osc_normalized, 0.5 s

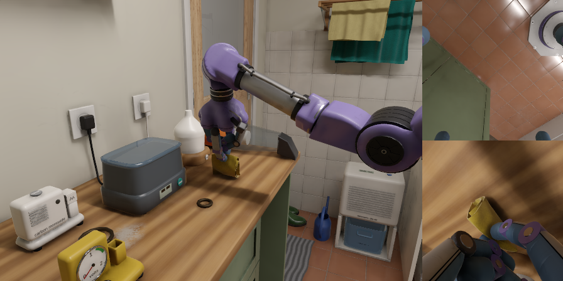R 726 -489 78, 7 -24 -97, 100 7 6, 0, tips 0 21 145, 10 0 178, 0 -23 108, -10 0 178. L 444 406 245, 0 0 -100, 0 -100 0, 195, tips 0 110 179, 110 0 179, 0 -110 179, -110 0 179. Camera 389 250 379, 44 -85 -30, -89 -45 -2

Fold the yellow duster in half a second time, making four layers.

[-0.106, -0.266, 0.087, 0.012, -0.055, -0.067, 1.00, 0.000, 0.000, 0.000, 0.000, 0.000, 0.000, 0.000, 0.000, 0.000, 0.000, 0.000, 0.000, 0.000, 0.000, 0.000, 0.000, 0.000, 0.000, -1.00, 0.000, 0.000, 0.000, 0.000, 0.000, 0.000, 0.000, 0.000, 0.000, 0.000, 0.000, 0.000]
